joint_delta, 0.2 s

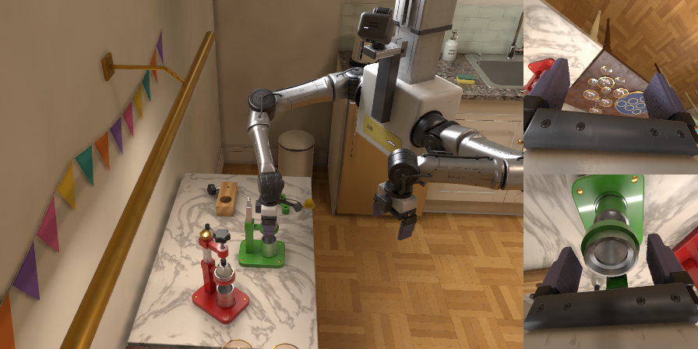R joints 85 15 -113 88 -94 66 -76, 514 -24 939, 0 0 -100, 49 87 0, 82. L joints -14 108 23 122 109 -87 38, 376 410 1228, 0 0 -100, 0 100 0, 94. Torso joints 432. Base. Camera 1107 1126 2057, -36 -74 -57, -90 44 0

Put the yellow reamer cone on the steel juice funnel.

R509506503514504506505500 L500500500500500501500500 B500500500
